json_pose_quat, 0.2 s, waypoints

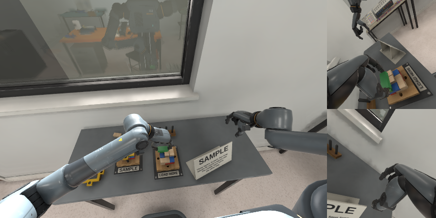R 448 -406 995, 0 1 -100, 100 -1 0, 41, tips 17 7 124, 27 85 125, 6 44 75, -13 40 66. L 417 -46 941, 1 0 -100, -12 99 0, 28, tips 16 -15 123, 26 -74 125, 6 -45 64, -13 -42 57. Base. Camera 130 -11 1517, 68 -9 -72, -13 -99 0
{"right": {"position": [0.448, -0.406, 0.995], "rotation": [0.004, -0.709, -0.705, -0.001], "gripper": 0.041, "thumb": [0.017, 0.007, 0.124], "index": [0.027, 0.085, 0.125], "middle": [0.006, 0.044, 0.075], "ring": [-0.013, 0.040, 0.066]}, "left": {"position": [0.417, -0.046, 0.941], "rotation": [0.003, -0.061, 0.998, -0.001], "gripper": 0.028, "thumb": [0.016, -0.015, 0.123], "index": [0.026, -0.074, 0.125], "middle": [0.006, -0.045, 0.064], "ring": [-0.013, -0.042, 0.057]}, "base": [0.000, 0.000, 0.000]}

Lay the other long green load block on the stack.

{"right": {"gripper": 0.040, "thumb": [0.017, 0.007, 0.123], "ring": [-0.013, 0.041, 0.066]}, "left": {"position": [0.394, -0.071, 0.924], "rotation": [0.003, -0.073, 0.997, -0.001], "gripper": 0.013, "thumb": [0.018, -0.029, 0.122], "index": [0.025, -0.060, 0.122], "ring": [-0.013, -0.041, 0.058]}}
